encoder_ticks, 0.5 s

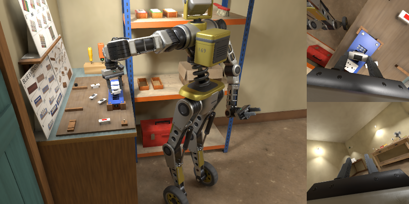R joints -21 21 -79 38 96 -102 28, -292 -202 780, -84 22 49, 12 97 -22, 40. L joints 47 95 -64 123 -92 81 16, 269 401 943, -15 0 -99, 22 98 -4, 54. Torso joints 466. Base. Camera -746 1095 1504, 63 -62 -47, -70 -72 -1
1812,2286,1152,2481,3143,888,2364,40,2577,3129,1324,3444,1001,2974,2228,54,466,0,0,2048

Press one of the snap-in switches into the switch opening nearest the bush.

1812,2285,1151,2480,3143,888,2363,40,2575,3018,1344,3389,957,3050,2014,44,466,0,0,2048
